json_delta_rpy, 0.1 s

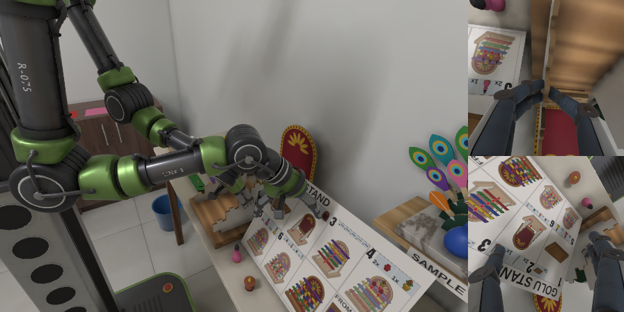R 433 -322 239, 29 16 -94, -74 66 -11, 126, tips 0 -75 146, 12 74 147, -12 74 147. L 428 -127 130, 44 3 -90, -3 100 2, 0, tips 0 8 144, 12 -9 146, -12 -10 146. Base. Camera 108 -662 666, 40 76 -51, 88 -47 -1

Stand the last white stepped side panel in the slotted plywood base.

{}
